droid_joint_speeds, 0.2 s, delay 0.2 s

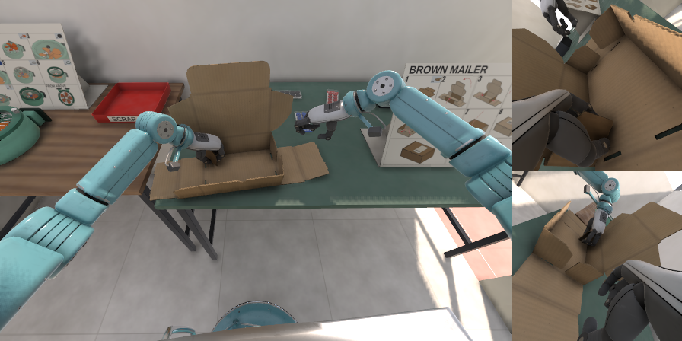R joints 67 44 -54 77 97 -62 -58, 600 -217 90, 18 10 -98, 28 95 15, 24, tips 16 20 106, 17 74 107, 6 44 75. L joints 55 21 -44 79 57 -65 -38, 597 98 16, 17 6 -98, -37 93 -1, 0, tips 17 -38 122, 23 -54 118, 4 -50 112. Torso joints 247. Base. Camera 163 -7 511, 60 -5 -79, -9 -100 0

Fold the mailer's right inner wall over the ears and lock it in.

[-0.26, -0.05, -0.03, -0.21, -0.01, 0.34, -0.21, 0.75, 0.000, 0.000, 0.000, 0.000, 0.000, 0.000, 0.000, 0.000, 0.000, 0.01, 0.01, 0.00, 0.02, 0.00, -0.01, 0.01, 1.00, 0.000, 0.000, 0.000, 0.000, 0.000, 0.000, 0.000, 0.000, 0.000, -0.005, 0.000, 0.000, 0.00]
